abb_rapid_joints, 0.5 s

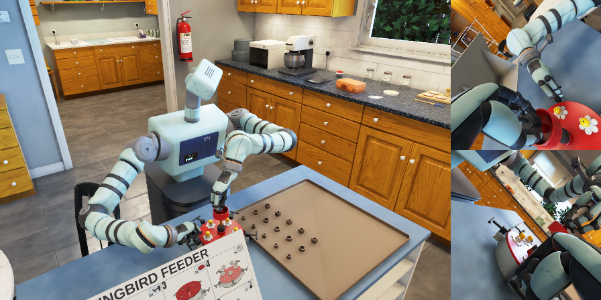R joints 43 61 -14 94 -86 98 83, 485 -231 41, -4 42 -91, -8 90 42, 0, tips 18 37 68, 15 40 105, 5 37 63. L joints 105 25 -57 86 104 -85 42, 502 -139 153, 1 1 -100, -42 91 0, 18, tips 14 -23 104, 21 -53 105, 5 -53 105. Torso joints 157. Base. Camera 1172 -575 752, -74 50 -45, 57 82 -1
T_ROB_R: MoveAbsJ [42.5,61.1,-13.9,94.2,-86.4,98.5,82.5], vmax, fine, tool0;
T_ROB_R: g_MoveTo 0.0;
T_ROB_R: Set_thumb [17.6,37.2,67.6];
T_ROB_R: Set_index [14.8,40.1,104.6];
T_ROB_R: Set_middle [4.9,36.6,62.9];
T_ROB_L: MoveAbsJ [104.7,25.4,-57.2,86.4,104.2,-84.6,42.4], vmax, fine, tool0;
T_ROB_L: g_MoveTo 17.9;
T_ROB_L: Set_thumb [14.1,-22.5,104.1];
T_ROB_L: Set_index [20.6,-52.7,105.3];
T_ROB_L: Set_middle [4.7,-53.4,105.0];
Set_torso [156.6];
Set_base [0.0,0.0,0.0];

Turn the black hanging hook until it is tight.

T_ROB_R: MoveAbsJ [42.5,61.1,-14.0,94.2,-86.4,98.5,82.4], vmax, fine, tool0;
T_ROB_R: Set_thumb [18.2,37.2,67.2];
T_ROB_R: Set_index [14.8,39.8,105.0];
T_ROB_R: Set_middle [4.9,36.6,62.8];
T_ROB_L: MoveAbsJ [103.9,13.7,-46.8,58.4,136.0,-105.9,-14.5], vmax, fine, tool0;
T_ROB_L: g_MoveTo 3.1;
T_ROB_L: Set_thumb [13.4,-32.5,101.4];
T_ROB_L: Set_index [19.5,-47.7,103.9];
T_ROB_L: Set_middle [4.8,-49.0,103.2];
Set_base [0.1,0.0,0.0];
